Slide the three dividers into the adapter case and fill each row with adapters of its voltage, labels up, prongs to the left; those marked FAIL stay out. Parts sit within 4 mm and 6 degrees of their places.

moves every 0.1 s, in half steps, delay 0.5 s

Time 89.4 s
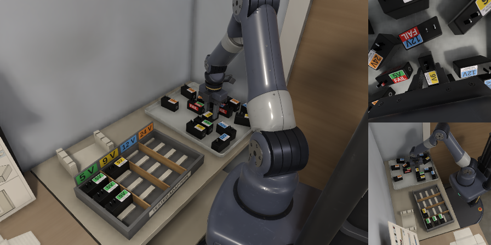C538 R533671477500600500571500429032e545545427

R500480500
R500458500
R499430497500498500500
R497412493500490500500
R487410480500466500500
R473422464500442500500
R460444448499430502500
R449462439499426502500
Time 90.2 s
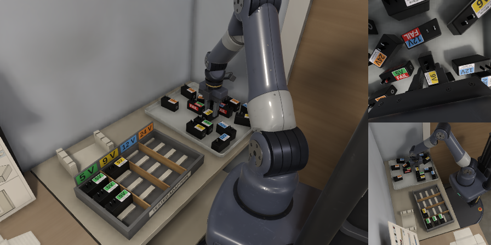C538 R533666478500600500571500429031e546543425

R444480431500428500500
R443492430500428500500
R441498429497426501500
R441498429497426501500
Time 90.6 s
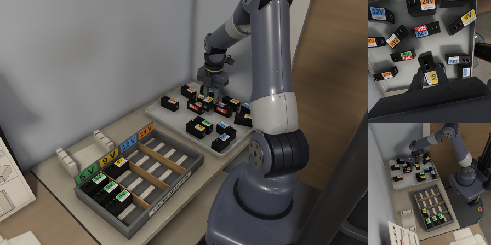C538 R530649474500600500586500448031e547534412

R443498430499428502500
R444500431500428500500
R443500430500428500500
R443498430499428502500
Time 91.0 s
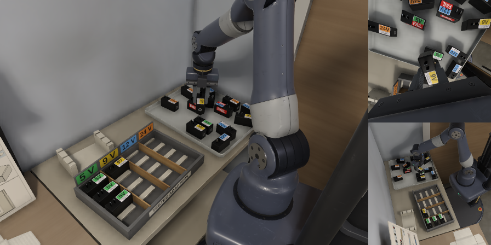C538 R518643460500600501600500501031e545530401

R444498428497428501500
R441498429497426501500
R443500430499428502500
R444500431499428502500
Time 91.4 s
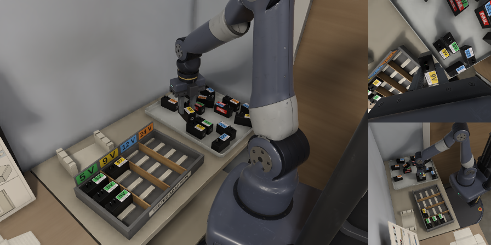C538 R505643445500600500585499553031e542528394

R443498430500428500500
R444498431500428500500
R443500430499426502500
R443502430497428501500
